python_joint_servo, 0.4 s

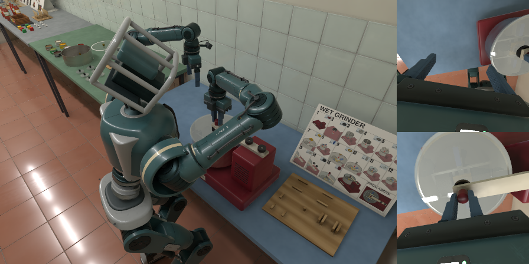R joints 120 12 -100 104 117 -80 72, 354 22 263, 1 1 -100, 26 -96 0, 23. L joints 134 56 -105 112 121 -103 45, 364 248 355, -1 1 -100, -18 -98 0, 110. Torso joints 326. Base. Camera -117 -727 952, 34 68 -65, 88 -48 -4
right.servo_j([2.092, 0.215, -1.744, 1.818, 2.046, -1.401, 1.254])
right.gripper.move(0.023)
left.servo_j([2.347, 0.986, -1.824, 1.951, 2.116, -1.798, 0.790])
left.gripper.move(0.110)
torso.move(0.326)
base.move(0.000, 0.000, 0.000)

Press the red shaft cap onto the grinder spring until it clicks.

right.servo_j([2.106, 0.215, -1.756, 1.818, 2.058, -1.391, 1.246])
right.gripper.move(0.040)
left.servo_j([2.344, 0.988, -1.827, 1.955, 2.112, -1.794, 0.790])
torso.move(0.327)
